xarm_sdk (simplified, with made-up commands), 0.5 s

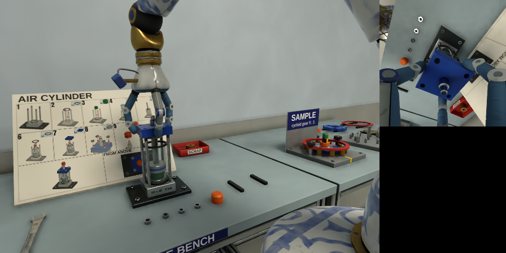R 515 154 1022, 0 1 -100, 100 -9 0, 75, tips 0 -40 146, 41 24 146, -43 24 146. Base. Camera 25 334 1126, 85 -49 -20, -51 -86 -4
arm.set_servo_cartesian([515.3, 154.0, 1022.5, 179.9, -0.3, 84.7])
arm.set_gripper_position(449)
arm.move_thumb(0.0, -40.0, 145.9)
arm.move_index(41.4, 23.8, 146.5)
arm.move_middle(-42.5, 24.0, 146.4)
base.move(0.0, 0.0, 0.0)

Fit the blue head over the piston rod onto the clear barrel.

arm.set_servo_cartesian([515.3, 154.2, 1008.8, 179.8, -0.3, 84.7])
arm.set_gripper_position(360)
arm.move_thumb(0.0, -32.0, 143.9)
arm.move_index(16.4, 17.9, 140.5)
arm.move_middle(-17.7, 17.2, 141.4)
base.move(-0.1, 0.0, 0.0)
